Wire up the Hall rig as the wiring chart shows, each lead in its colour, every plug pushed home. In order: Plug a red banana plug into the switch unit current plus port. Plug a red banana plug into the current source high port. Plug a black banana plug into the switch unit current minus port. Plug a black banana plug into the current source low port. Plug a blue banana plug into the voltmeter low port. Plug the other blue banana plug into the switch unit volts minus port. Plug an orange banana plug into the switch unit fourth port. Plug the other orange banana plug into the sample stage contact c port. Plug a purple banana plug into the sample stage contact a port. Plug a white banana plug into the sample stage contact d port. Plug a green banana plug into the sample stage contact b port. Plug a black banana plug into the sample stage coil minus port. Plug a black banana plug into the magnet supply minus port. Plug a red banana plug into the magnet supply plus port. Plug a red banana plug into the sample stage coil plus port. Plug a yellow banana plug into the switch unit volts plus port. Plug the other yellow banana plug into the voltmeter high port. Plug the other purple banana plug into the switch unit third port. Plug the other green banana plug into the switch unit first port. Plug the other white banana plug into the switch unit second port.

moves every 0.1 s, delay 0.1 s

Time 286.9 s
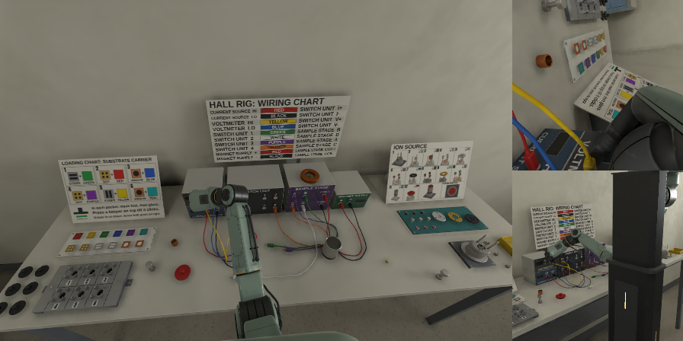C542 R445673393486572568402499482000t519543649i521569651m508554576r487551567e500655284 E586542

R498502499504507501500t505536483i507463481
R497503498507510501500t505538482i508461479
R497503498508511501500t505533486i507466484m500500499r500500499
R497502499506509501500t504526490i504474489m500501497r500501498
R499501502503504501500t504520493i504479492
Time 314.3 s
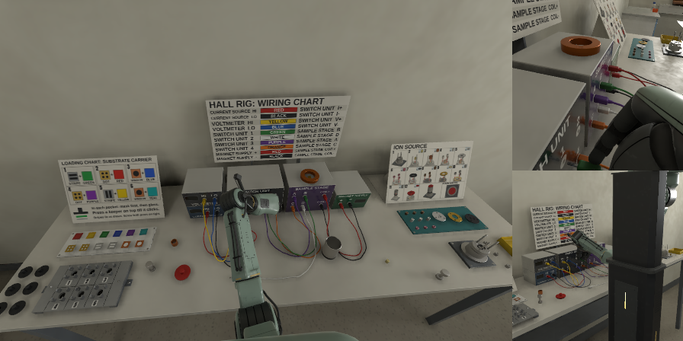C542 R509679395497587550600501504000t518544647i521571650m509554576r487552568e500656281 E586542

R500499505
R500500504
R500500503
hold
hold
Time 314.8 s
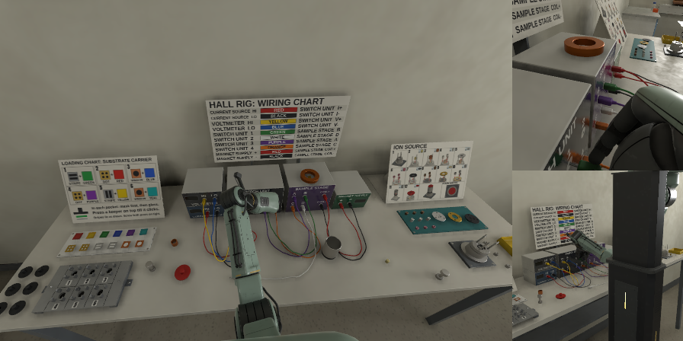C542 R509679397497587550600501504000t518544647i521571650m509554576r487552568e499655283 E586542

hold
R499499501497502500500t505522492i504476490m500499501r500499500
R498498502495503500500t507532486i507467484
R498499504496502500500t507532485i507467483
R498500505t507533485i507465483m500501499
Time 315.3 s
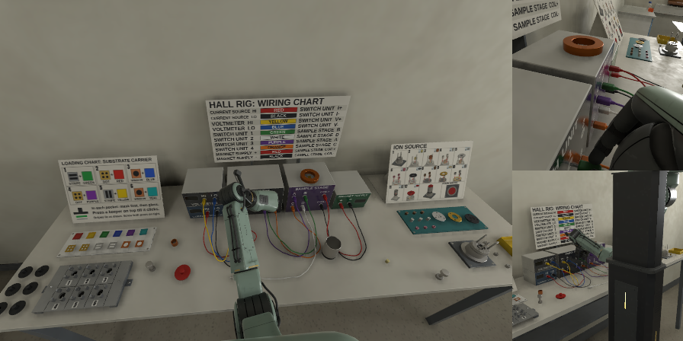C542 R509679397498589546600501501000t518545647i521570650m509553577r487551568e499653285 E586542

R498500506
R498501506500500500500
R498501506
R497501507
R497502508
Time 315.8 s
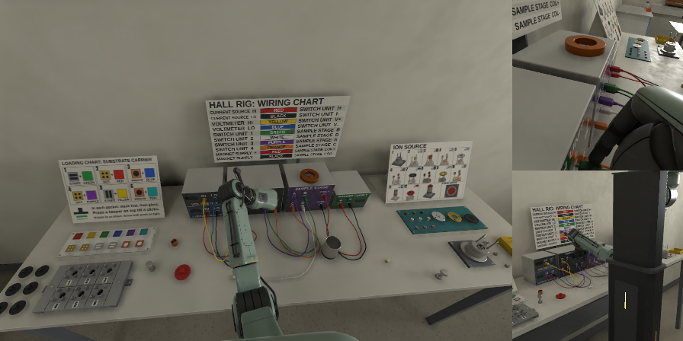C542 R509679399499589545600501500000t517546647i521571650m509554576r487551568e498652289 E586542

R497502508
R497502507
R497502507
hold
hold
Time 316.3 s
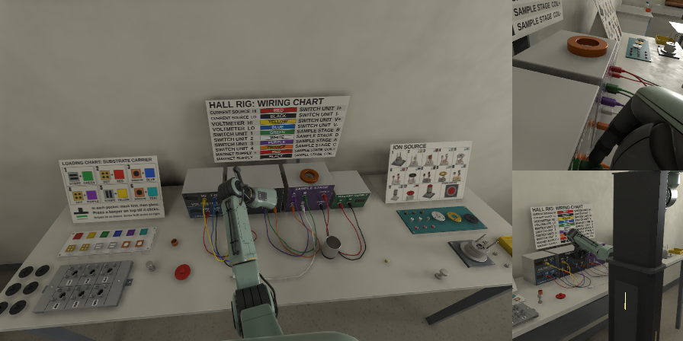C542 R508678401499589545600501500000t516546647i521571650m509554576r487551568e497651291 E586542

R499501503t505516494i504481493
R500501500500500500500t501500500i500499500
R500501500t500499500i499500500
R499499500i499501500
R500490494t500500499
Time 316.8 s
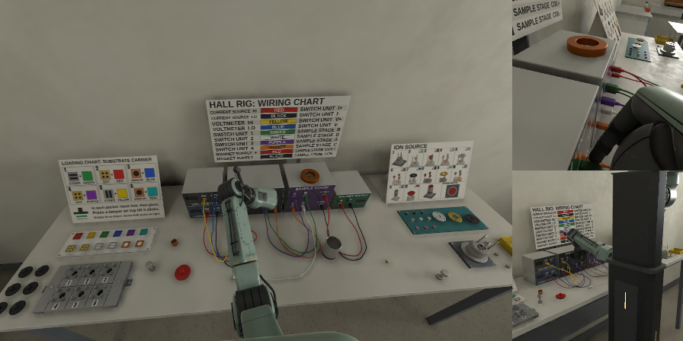C542 R509678400499589545600501500001t516544647i521573650m509554576r487551568e498651289 E586542

R501481486500498500500i500500499
R500479475500495500500t500495500i499503499m500500501r500499501
R499484467500491500500t501493502m500499506r500498506
R497494465500487500500t502493502m500496507r500497508
R496503467500484500500m499499505r500498507
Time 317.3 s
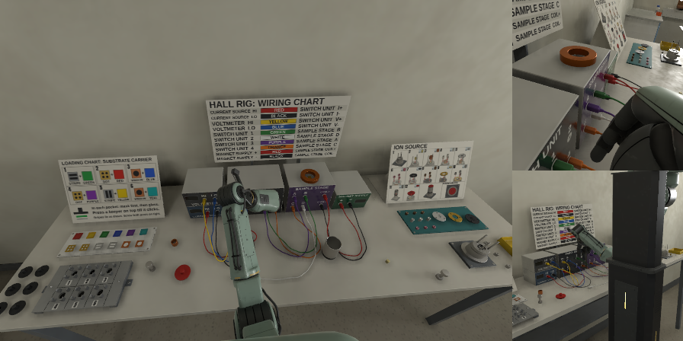C542 R508670386493589545599501513007t517538648i521577650m509552581r487549573e500658277 E586542

R496508471500482500500t502498501i500500501m499500503r500500506
R496509473501482500500m500500503
R496509475501482501500t501499500m500500503
R496508476500482501500m500500503r500500501
R496507477500482500500m500500503
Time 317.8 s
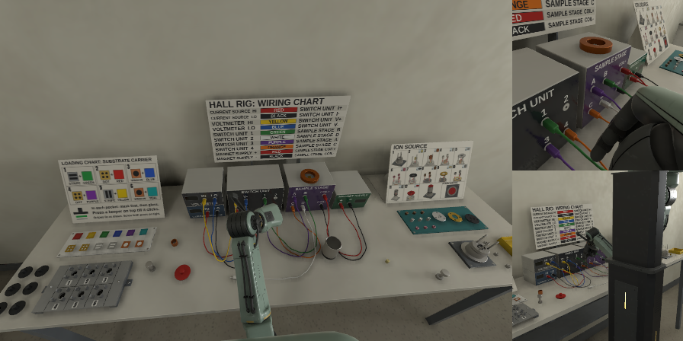C542 R505674373479589542591501543009t519536649i521577651m508552585r487549579e505666260 E586542

R495508477501482501500m500500503
R496508478501482501500m500500503
R496507478500482501500m500501502
R496506478500482501500
R496506478501482501500
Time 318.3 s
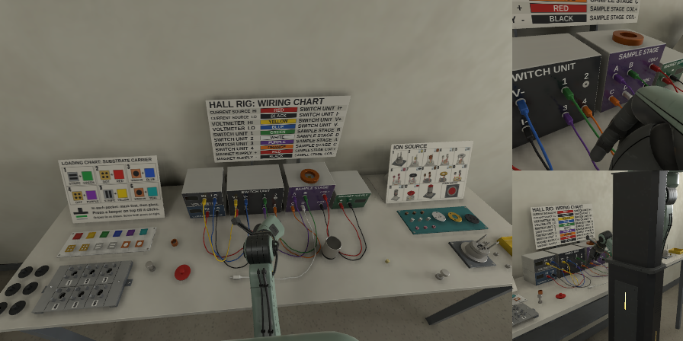C542 R502678360466588533571501571010t519535648i521577651m508552589r487549580e510669243 E586542

R496506478501482501500
R495506478500482501500
R495505478500482501500
R495505478500482501500
R495505477500482501500
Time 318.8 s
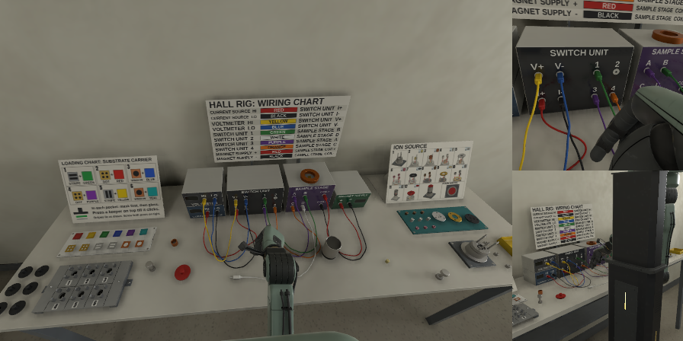C542 R499681347456587520542501591010t519535648i521577651m508553590r487549580e511670230 E586542

R495505477500482501500
R494506476500482501500
R494507476500482501500
R495513477500483501500
R495519480499485500500
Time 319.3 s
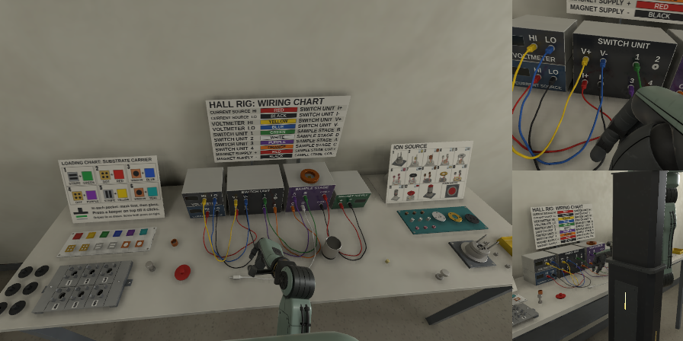C542 R495685332450587503506500600010t519535648i521577651m508553590r487549580e510670222 E586542

R497523486499491500500
R498523493499495501500
R499515497
R500505499500500500500
R501501500
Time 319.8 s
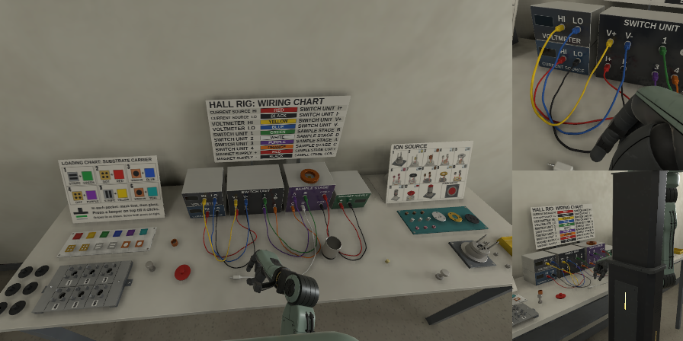C542 R494694328450586497496502600010t519535648i521577651m508553590r487549580e509669219 E586542

hold
R499501501
R491504503500499500500
R484509506
R480514507500499500500
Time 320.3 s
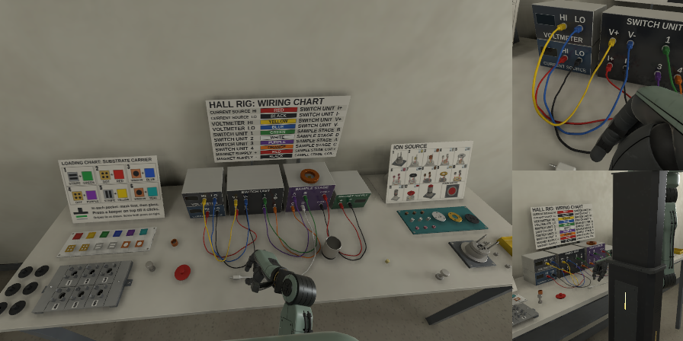C542 R491696329450586497496501600010t519535648i521577651m508553590r487549580e509669219 E586542

R479518506
R485518504
R492516502
R496512500501500500500
R498509499
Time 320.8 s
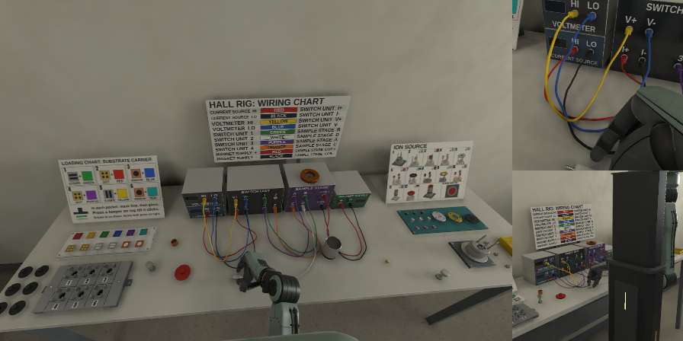C542 R484705331450587496495502600010t519535648i521577651m508553590r487549580e510669219 E586542

R500504500500500500500
hold
hold
Rt499503500i500496500
Rt499504500i500494500
